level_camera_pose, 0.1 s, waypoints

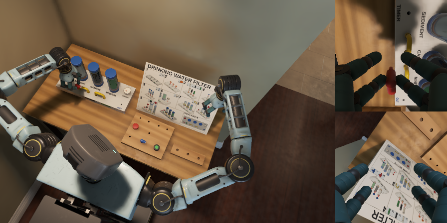R 289 1013 483, 0 100 0, -95 0 -32, 60, tips 19 -38 131, 19 38 131, -19 38 131, -19 -38 131. L -392 1147 662, 0 100 -1, 37 1 93, 25, tips 18 20 131, 19 -20 131, -19 -13 130, -19 13 130. Base. Camera 1322, 7 91 42, 100 -8 0
R572753371500600500405500468060t500500500i500500500m500500500r500500500 L402787416500600499537501593025t500500500i500500500m500500500r500500500 B500500500

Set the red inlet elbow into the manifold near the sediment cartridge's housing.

Rr500498500 L387787427500600500542500591024m500516493r500484493
